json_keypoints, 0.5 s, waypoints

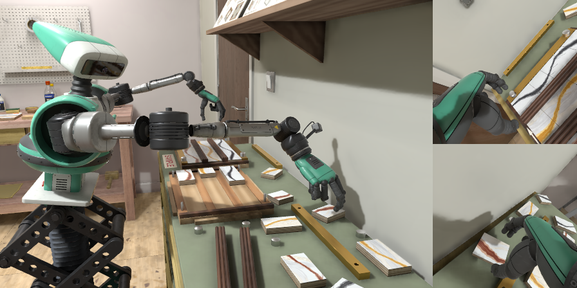R 726 -390 70, 19 8 -98, 36 -93 0, 65, tips 15 7 124, 24 87 125, 7 87 125, -10 40 66, -21 39 59. L 571 407 170, 0 0 -100, -95 30 0, 64, tips 15 -7 124, 24 -87 126, 6 -86 125, -10 -40 66, -21 -39 60. Base. Camera 258 -1189 463, 20 95 -25, 98 -21 -2
{"right": {"points": [702.9, -399.2, 187.1, 710.6, -350.6, 69.8, 741.3, -429.5, 69.6], "thumb": [15.0, 7.0, 124.3], "index": [24.0, 86.9, 125.4], "middle": [6.8, 86.7, 125.4], "ring": [-10.0, 39.9, 65.8], "little": [-21.4, 39.0, 59.4]}, "left": {"points": [571.7, 407.6, 289.5, 531.2, 419.7, 169.6, 611.4, 394.4, 169.4], "thumb": [15.3, -7.4, 124.3], "index": [23.7, -86.8, 125.6], "middle": [6.1, -86.3, 125.3], "ring": [-9.9, -40.3, 65.8], "little": [-21.2, -38.9, 59.7]}, "base": [0.0, 0.0, 0.000]}

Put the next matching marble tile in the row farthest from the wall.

{"right": {"points": [701.9, -398.5, 157.5, 711.9, -356.0, 40.2, 737.8, -422.7, 40.1], "thumb": [15.0, 13.6, 124.3], "index": [24.0, 80.0, 125.4], "middle": [6.7, 80.4, 125.4], "ring": [-10.0, 39.8, 65.8], "little": [-21.4, 39.1, 59.7]}, "left": {"points": [571.7, 407.4, 289.5, 531.2, 419.5, 169.6, 611.4, 394.2, 169.5], "thumb": [15.3, -7.1, 124.3], "index": [23.6, -86.2, 125.6], "middle": [6.1, -86.5, 125.4], "ring": [-9.9, -40.4, 65.8], "little": [-21.0, -39.3, 59.5]}}
